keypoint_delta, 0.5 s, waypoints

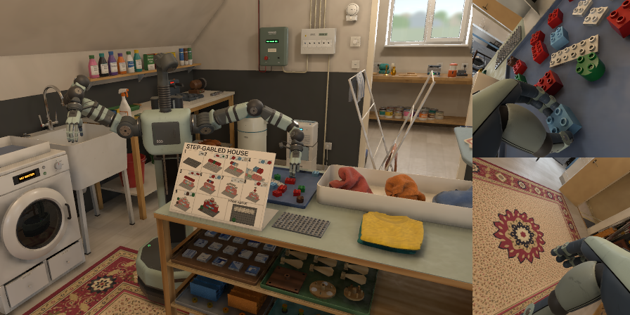R -708 410 1581, 0 100 0, 11 0 -99, 81, tips 13 -10 103, 18 89 104, 3 90 105, -11 90 102. L 272 676 1757, 0 100 1, 20 -1 98, 27, tips 13 -20 104, 20 -58 105, 5 -59 104, -8 -34 50. Base. Camera 701, -1 31 95, 100 2 0

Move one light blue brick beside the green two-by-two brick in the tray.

R500500500500500500500500500 L503474492493500486505500514t502482495i499510498m500507498r500499497 B500500500
